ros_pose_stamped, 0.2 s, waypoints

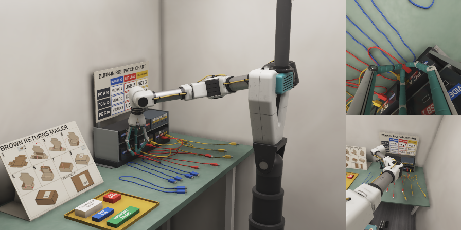R 717 -122 59, 9 -4 -99, 98 16 9, 10, tips 0 -10 198, 13 7 202, -9 2 200. Base. Camera -510 1583 781, 50 -83 -25, -86 -51 0
pose: {position: {x: 0.7174, y: -0.1222, z: 0.0592}, orientation: {x: 0.649, y: 0.759, z: 0.013, w: 0.050}}
gripper: {position: 0.0102}
thumb: {thumb_x: 0.0000, thumb_y: -0.0097, thumb_z: 0.1981}
index: {index_x: 0.0135, index_y: 0.0069, index_z: 0.2022}
middle: {middle_x: -0.0093, middle_y: 0.0025, middle_z: 0.1996}
base: {forward: 0.0000, left: 0.0000, turn_left: 0.000}

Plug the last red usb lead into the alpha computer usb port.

pose: {position: {x: 0.7177, y: -0.1236, z: 0.0588}, orientation: {x: 0.650, y: 0.758, z: 0.014, w: 0.051}}
gripper: {position: 0.0000}
thumb: {thumb_x: 0.0000, thumb_y: -0.0016, thumb_z: 0.1970}
index: {index_x: -0.0121, index_y: 0.0030, index_z: 0.1933}
middle: {middle_x: 0.0116, middle_y: 0.0030, middle_z: 0.1930}
base: {forward: -0.0001, left: 0.0000, turn_left: 0.000}
